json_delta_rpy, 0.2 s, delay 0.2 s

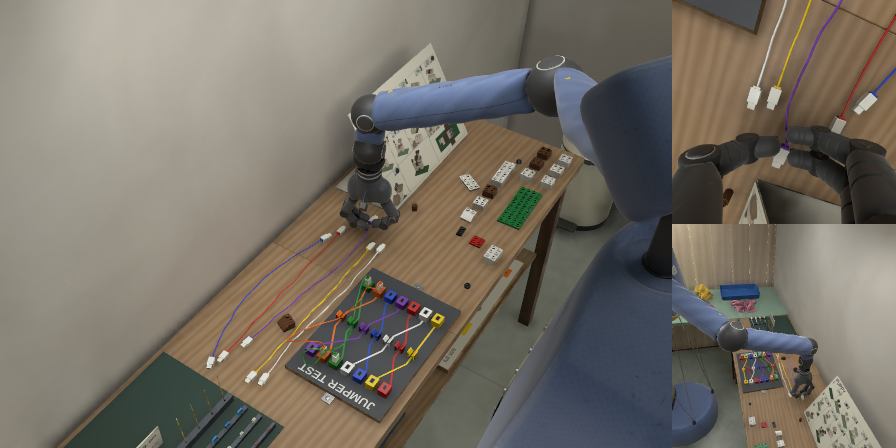R 855 -471 32, 1 -5 -100, 90 43 -2, 6, tips 0 -15 158, 15 11 158, -15 15 160. Base. Camera -81 654 1445, 49 -52 -69, -73 -68 -1

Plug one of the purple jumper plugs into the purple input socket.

{"arm": {"position": {"x": 0.2, "y": 0.8, "z": 2.1}, "grip": 0.00}}
